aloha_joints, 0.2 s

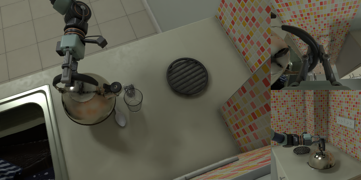R joints -36 -37 94 -110 -62 43, 263 -47 1133, 94 -34 0, -3 -9 100, 15. Torso joints 592. Base. Camera 589 70 1680, -39 9 -92, 33 94 -5
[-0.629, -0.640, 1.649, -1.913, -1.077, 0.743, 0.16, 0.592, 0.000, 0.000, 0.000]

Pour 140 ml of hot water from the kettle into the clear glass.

[-0.836, -0.601, 1.676, -1.760, -1.233, 0.535, 0.00, 0.592, 0.000, 0.000, 0.000]
